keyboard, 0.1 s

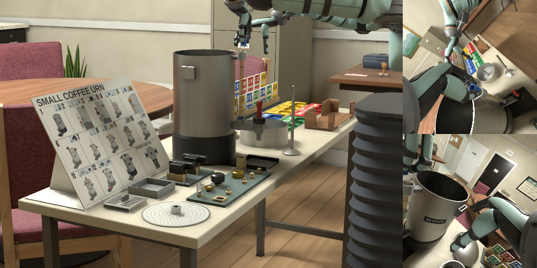R 158 209 2002, -31 93 -19, -93 -25 28, 81, tips 13 -10 103, 18 89 104, 3 90 105. L 124 172 1850, 0 100 0, -33 0 -94, 10, tips 12 -28 104, 20 -50 106, 5 -51 105. Base. Camera 548, 0 24 97, 100 0 0

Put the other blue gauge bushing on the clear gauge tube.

L> a1 f2 w3 x10
